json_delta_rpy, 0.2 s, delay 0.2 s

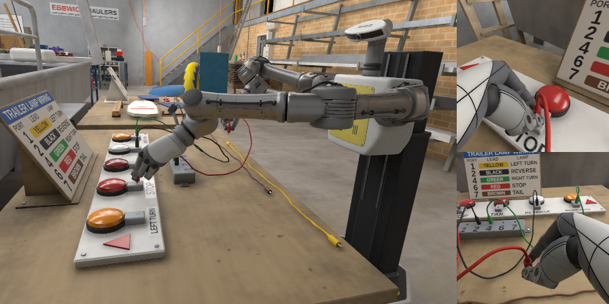R 557 -157 118, 19 56 -80, 95 -32 0, 2, tips 16 37 135, 18 62 136, 7 49 68, -11 46 60. L 909 178 63, 45 -38 -81, -65 -76 0, 1, tips 16 -38 135, 17 -61 136, 7 -49 68, -11 -47 60. Base. Camera 909 984 370, -29 -91 -29, -96 28 5

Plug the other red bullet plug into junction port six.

{"right": {"grip": 0.00}, "left": {"grip": 0.00, "thumb": {"thumb_x": 0.0, "thumb_y": -1.1, "thumb_z": -1.0}, "index": {"index_x": 0.5, "index_y": 1.0, "index_z": -1.0}}}
